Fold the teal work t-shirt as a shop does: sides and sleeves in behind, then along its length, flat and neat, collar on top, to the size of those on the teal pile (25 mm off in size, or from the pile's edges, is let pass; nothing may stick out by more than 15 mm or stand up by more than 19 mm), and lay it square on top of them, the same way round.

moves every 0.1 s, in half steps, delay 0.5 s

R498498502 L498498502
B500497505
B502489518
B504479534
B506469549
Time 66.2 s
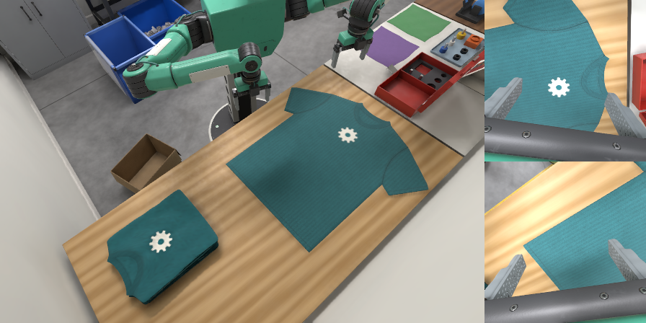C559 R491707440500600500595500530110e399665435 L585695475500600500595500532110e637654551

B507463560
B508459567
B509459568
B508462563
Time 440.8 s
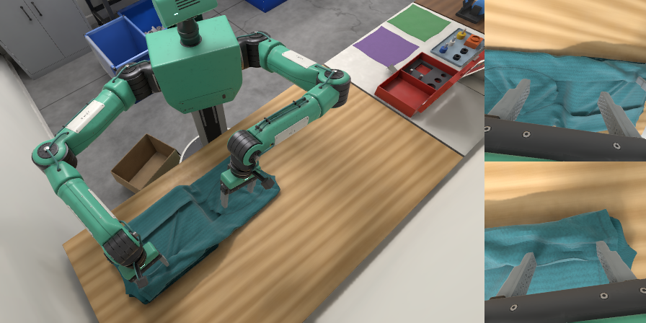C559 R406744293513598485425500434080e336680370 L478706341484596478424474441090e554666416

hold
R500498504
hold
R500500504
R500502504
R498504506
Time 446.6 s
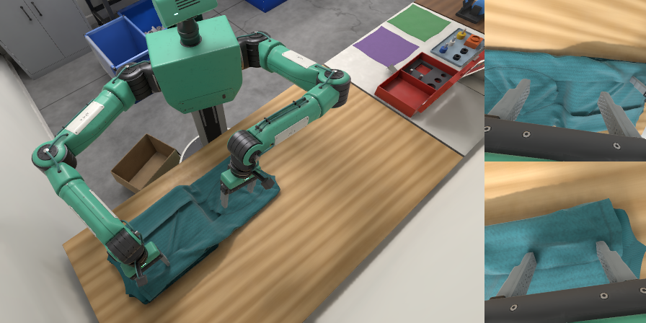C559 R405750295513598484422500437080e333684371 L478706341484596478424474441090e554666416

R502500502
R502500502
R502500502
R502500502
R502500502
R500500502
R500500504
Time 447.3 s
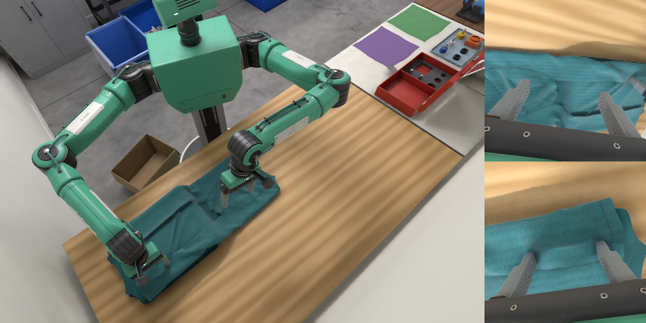C559 R405751295513598484422500437080e333684371 L478706341484596478424474441090e554666416

R498500508
R495500510
R495500510
R495500510
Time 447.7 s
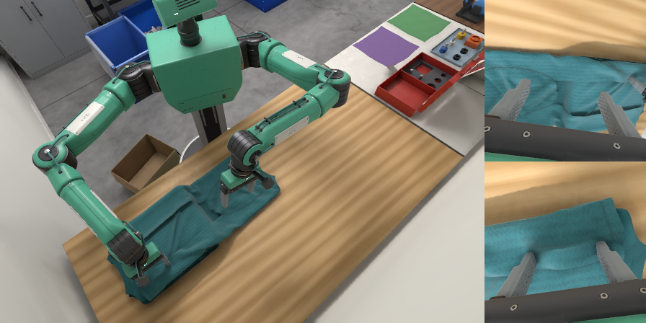C559 R405751295513598484422500437080e333684371 L478706341484596478424474441090e554666416

R495502510
R493502510
R493502510
R493502510
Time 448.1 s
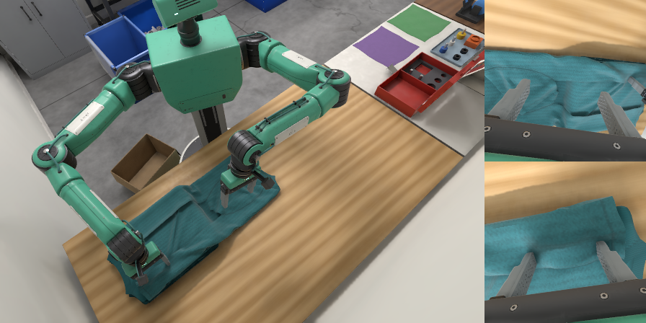C559 R404751296513598483422500437080e332684372 L478706341483596478424474441090e554666416

R495502510
R496502508
R498502506
hold
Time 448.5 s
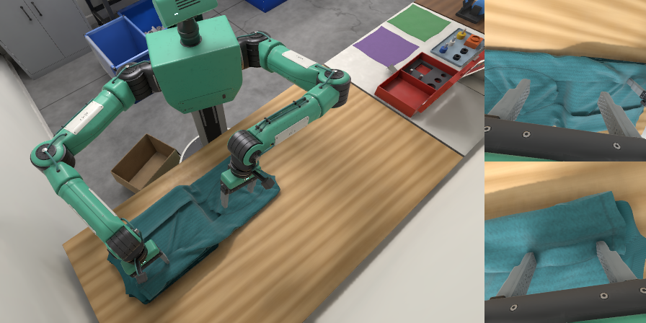C559 R403752297513598483422500437080e331684372 L478706341483596478424474441090e554666416

hold
hold
R502502502
R502502500
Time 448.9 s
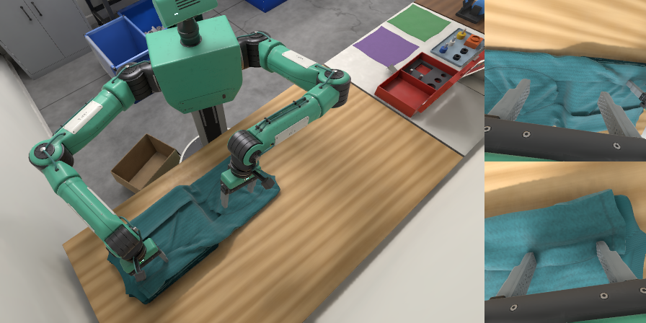C559 R402752299514598483422500437080e329684373 L478706341483596478424474441090e554666416

R504502498
R506502494
R506498494
R506494498
R504486500
R502476502
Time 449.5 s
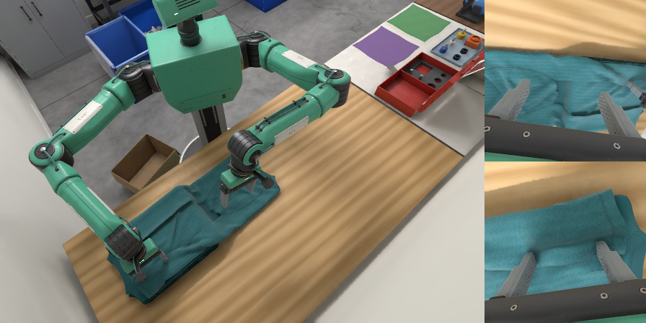C559 R402752298513598484422500437080e330684373 L478706341484596478424474441090e554666416

R502464502
R502458502
R502470502
hold
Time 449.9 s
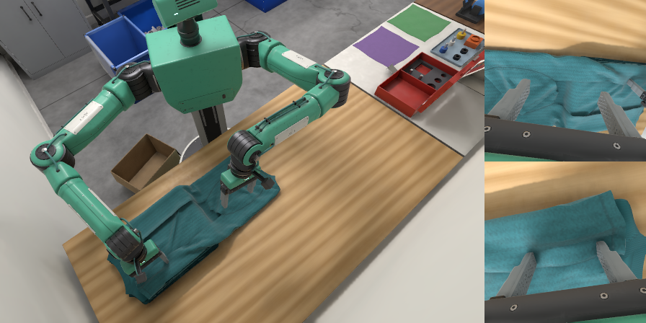C559 R403751298513598484422500437080e331684372 L478706341484596478424474441090e554666416

hold
hold
R500488506498500498492
R501474512496500496500
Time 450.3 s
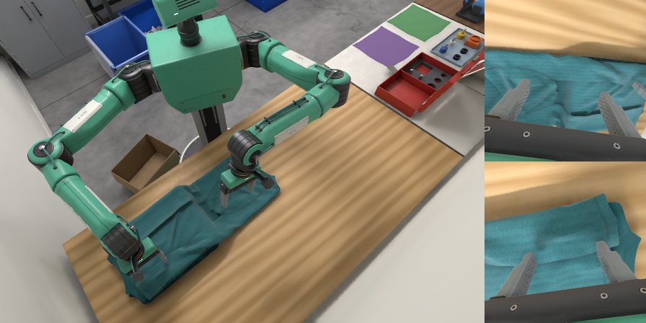C559 R403744297513598483422500437080e331682373 L478706341484596478424474441090e554666416

R501458518492500494500
R501450522488500491492
R505442524484500491500
R508438527480502491496
R510438529479504491500
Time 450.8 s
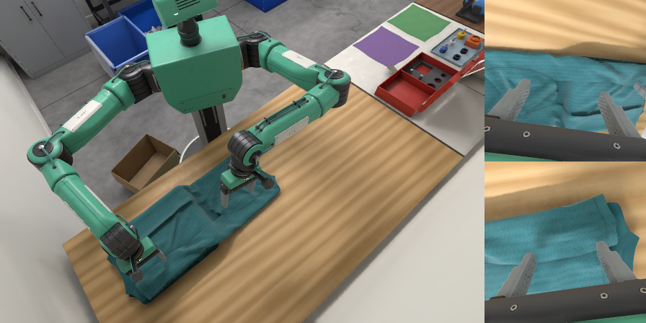C559 R403743298514598483422500437079e330681373 L478706341484596478424474441090e554666416

R512438529477504491500e471482524
R514440529477504491500
R516442529477504491500
R519450525478504493500
